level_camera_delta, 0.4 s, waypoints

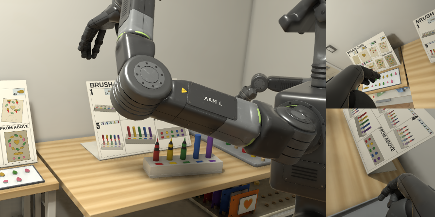R 302 440 1511, -1 100 0, -96 -1 28, 21, tips 15 21 124, 15 72 125, 6 43 74, -10 40 66, -22 39 60. L -132 125 977, 0 100 0, 81 0 -58, 96, tips 15 12 123, 21 -106 124, 4 -106 125, -13 -107 122, -28 -104 102. Base. Camera 543, 2 25 97, 100 -8 0

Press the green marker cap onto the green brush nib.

R528531547501501499501t500500500i500501500m500500500r500500500l500500500 L500500500 B500500500
